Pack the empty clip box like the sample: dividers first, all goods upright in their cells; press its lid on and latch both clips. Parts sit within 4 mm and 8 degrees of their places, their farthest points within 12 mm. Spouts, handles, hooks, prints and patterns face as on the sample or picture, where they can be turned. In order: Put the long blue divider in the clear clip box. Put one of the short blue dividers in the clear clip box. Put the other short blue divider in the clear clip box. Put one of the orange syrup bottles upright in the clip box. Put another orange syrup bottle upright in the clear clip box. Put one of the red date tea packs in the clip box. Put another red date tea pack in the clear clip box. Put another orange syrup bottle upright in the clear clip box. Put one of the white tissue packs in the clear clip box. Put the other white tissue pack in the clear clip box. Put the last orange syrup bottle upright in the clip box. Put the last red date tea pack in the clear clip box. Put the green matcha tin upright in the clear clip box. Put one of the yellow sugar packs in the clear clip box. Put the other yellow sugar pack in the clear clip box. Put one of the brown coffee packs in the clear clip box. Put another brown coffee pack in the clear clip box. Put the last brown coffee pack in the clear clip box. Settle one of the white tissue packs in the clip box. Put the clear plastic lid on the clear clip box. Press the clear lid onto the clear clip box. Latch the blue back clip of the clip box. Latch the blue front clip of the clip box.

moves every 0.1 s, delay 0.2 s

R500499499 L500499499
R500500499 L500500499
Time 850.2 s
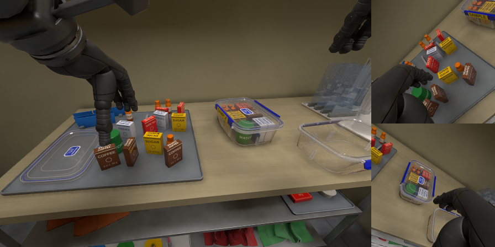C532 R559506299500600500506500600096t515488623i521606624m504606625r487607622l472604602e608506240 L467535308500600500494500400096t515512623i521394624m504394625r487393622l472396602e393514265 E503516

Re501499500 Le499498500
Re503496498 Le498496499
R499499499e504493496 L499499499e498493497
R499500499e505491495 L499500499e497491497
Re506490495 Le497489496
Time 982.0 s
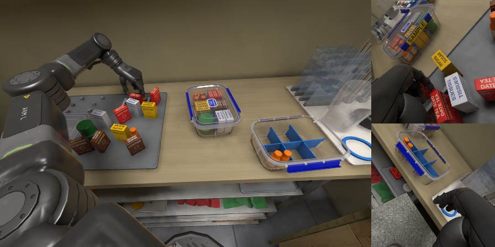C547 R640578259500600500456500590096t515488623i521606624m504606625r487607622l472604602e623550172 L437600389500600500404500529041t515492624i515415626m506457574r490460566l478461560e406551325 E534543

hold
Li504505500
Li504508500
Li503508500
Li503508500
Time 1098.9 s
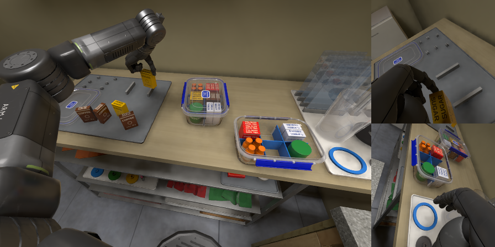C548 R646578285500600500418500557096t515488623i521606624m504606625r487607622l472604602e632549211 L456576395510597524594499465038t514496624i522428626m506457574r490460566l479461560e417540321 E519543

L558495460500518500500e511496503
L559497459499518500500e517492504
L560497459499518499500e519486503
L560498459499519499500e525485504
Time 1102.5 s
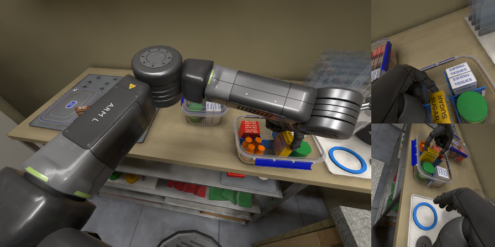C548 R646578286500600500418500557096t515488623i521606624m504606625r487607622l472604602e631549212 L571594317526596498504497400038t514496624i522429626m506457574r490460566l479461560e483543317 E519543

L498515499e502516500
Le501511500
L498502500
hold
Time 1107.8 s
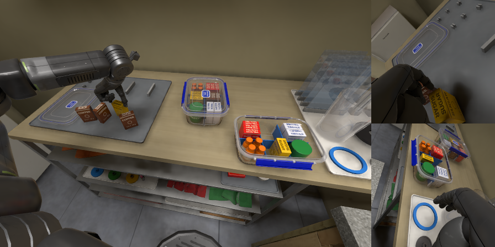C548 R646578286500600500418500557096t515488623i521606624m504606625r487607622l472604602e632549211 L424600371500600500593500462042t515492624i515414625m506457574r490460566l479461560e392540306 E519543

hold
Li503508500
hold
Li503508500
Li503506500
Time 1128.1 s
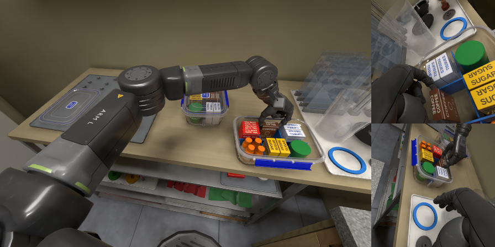C548 R646578286500600500418500557096t515488623i521606624m504606625r487607622l472604602e631549211 L571601338499600501400499494034t511487625i521420626m506457574r490460566l479461560e470552323 E519543

L499498499t499501500i500498500
L499497500t500501500
L499491500
L498483500
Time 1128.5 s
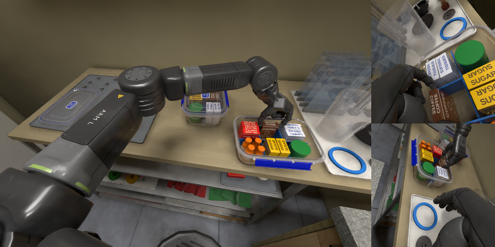C548 R646578286500600500418500557096t515488623i521606624m504606625r487607622l472604602e631549211 L571601338499600501400499494036t510488625i521418626m506457574r490460566l479461560e471552323 E519543

L494471502500499500500t502502500i499500500
L487464506500497500500t503501500i496500500
L470471517500493500500t503501500i495500500
L452484528500490500500t503500500i496500500e458488509
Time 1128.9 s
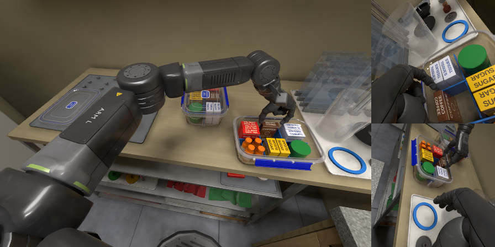C548 R646578286500600500418500557096t515488623i521606624m504606625r487607622l472604602e631549211 L570594339499600501400499493037t511489625i521418626m506457574r490460566l479461560e469548323 E519543

L439495535500487500500
L435496536499486500500i498500500
L434497533499486500500
L433497531500486500500e444498499
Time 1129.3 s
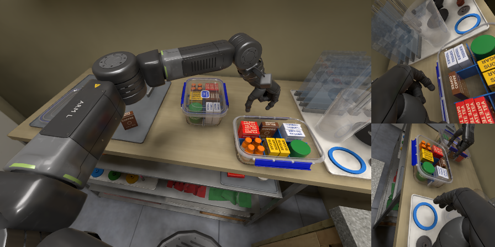C548 R646578286500600500418500557096t515488623i521606624m504606625r487607622l472604602e631549211 L553588349499600501402500480037t515489625i516418626m506457574r490460566l479461560e451545327 E519543

L432498528500485500500e445497496
L432497526500485500500e446497492
L431498523500486500500e448500489
L430498521500486500500e449500486
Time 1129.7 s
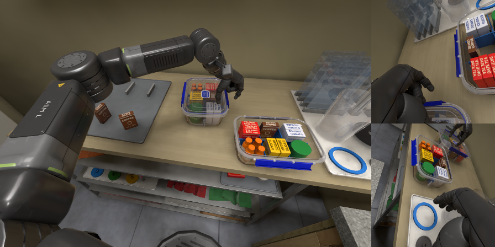C548 R646578286500600500418500557096t515488623i521606624m504606625r487607622l472604602e631549211 L528587361500600500408500462037t515489625i515417626m506457574r490460566l479461560e430544325 E519543

L429499518500485500500
L429499516500485500500
L427498514500485500500
L427499511500485500500
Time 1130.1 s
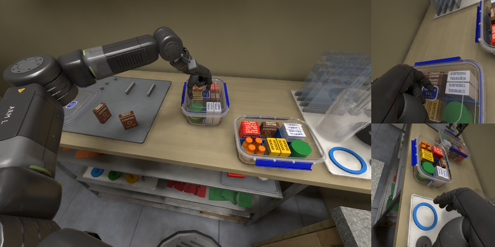C548 R646578286500600500418500557096t515488623i521606624m504606625r487607622l472604602e632549211 L503587369500600500417500445037t515489625i515417626m506457574r490460566l479461560e410545319 E519543

L427500507500485501500e456501471
L426500505500485501500e459500469
L427500502500486500500
L427499500500486500500
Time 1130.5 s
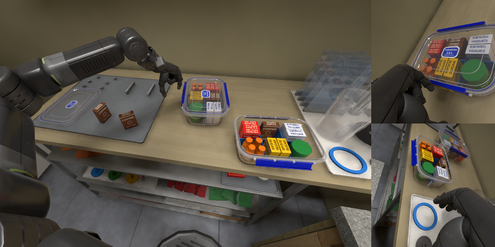C548 R646577285500600500418500557096t515488623i521606624m504606625r487607622l472604602e632549211 L475587373500600501429500429037t515489625i515417626m506457574r490460566l479461560e393546308 E519543

L426501497500485500500
L427500495500485500500
L427501492499485500500
L428501489499486500500
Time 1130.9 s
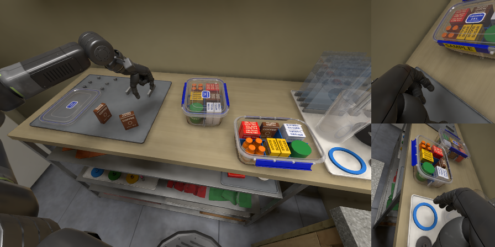C548 R647578286500600500418500557096t515488623i521606624m504606625r487607622l472604602e632549212 L448588374500600501444501417037t515489625i515417626m506457574r490460566l479461560e380549295 E519543

L431501487500487500500
L434502487500487500500
L443507487500489500500
L455513489500491501500
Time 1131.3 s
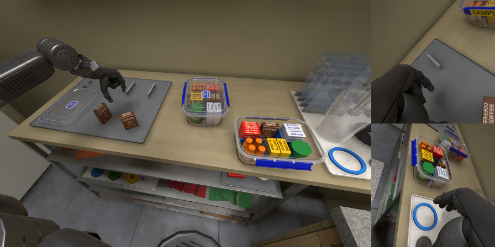C548 R647578286500600500418500557096t515488623i521606624m504606625r487607622l472604602e632549212 L422588370501600500460501408037t515489625i515417626m506457574r490460566l479461560e371551280 E519543

L472517493
L488516497
L498511500
L501504500500500500500
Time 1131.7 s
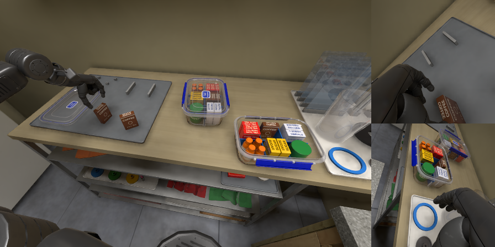C548 R647578286500600500418500557096t515488623i521606624m504606625r487607622l472604602e632549212 L406594367500600500469500405037t515489625i515417626m506457574r490460566l479461560e368552272 E519543

L501500500
hold
hold
hold
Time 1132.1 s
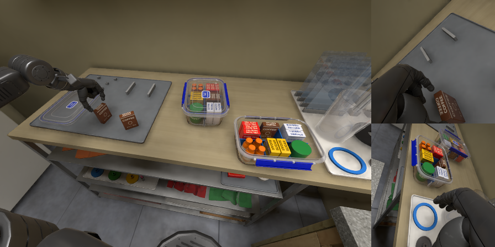C548 R647578286500600500418500557096t515488623i521606624m504606625r487607622l472604602e632549212 L406596367500600500469500405037t515489625i515417626m506457574r490460566l479461560e368552272 E519543

hold
L501500500
L502500500
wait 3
L499504500t500503500i500497500
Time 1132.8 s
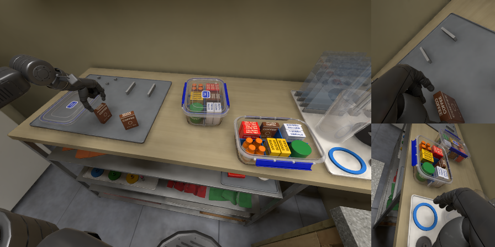C548 R647578286500600500418500557096t515488623i521606624m504606625r487607622l472604602e632549212 L407596367500600500469500405037t515489625i515417626m506457574r490460566l479461560e368552272 E519543

L499508500500499500500
L499512500
L500511500
L500507500
hold
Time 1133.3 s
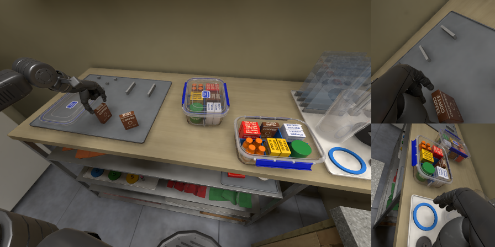C548 R647578286500600500418500557096t515488623i521606624m504606625r487607622l472604602e632549212 L406599367500600500470500405041t515492625i515415626m506457574r490460566l479461560e368552272 E519543

hold
hold
Lt501495500i503505500
hold
Li503505500
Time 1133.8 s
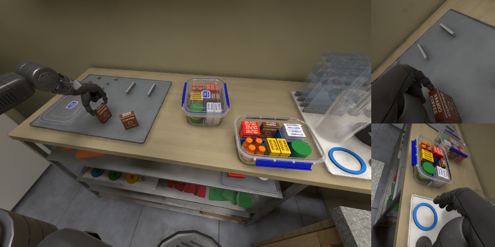C548 R647578286500600500418500557096t515488623i521606624m504606625r487607622l472604602e632549212 L406600367500600500470500405040t515491625i515416626m506457574r490460566l479461560e368552272 E519543

Li503504500
Lt500497499
Lt499496499i503505500
Lt498496499i503505500
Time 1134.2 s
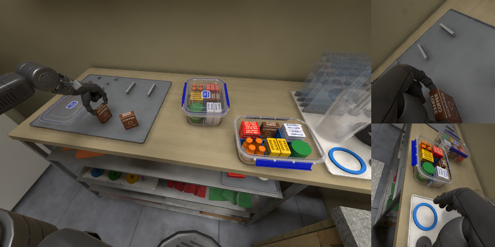C548 R647578286500600500418500557096t515488623i521606624m504606625r487607622l472604602e632549212 L406600367500600500470500405035t515488625i520420626m506457574r490460566l479461560e368552272 E519543

Lt498495499
Lt499494499
Lt500493500
hold
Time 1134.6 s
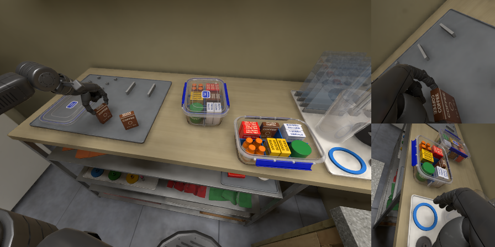C548 R647578286500600500418500557096t515488623i521606624m504606625r487607622l472604602e632549212 L406600367500600500470500405033t513487624i523421626m506457574r490460566l479461560e368552272 E519543

hold
L500493499
L500485499
L500471500
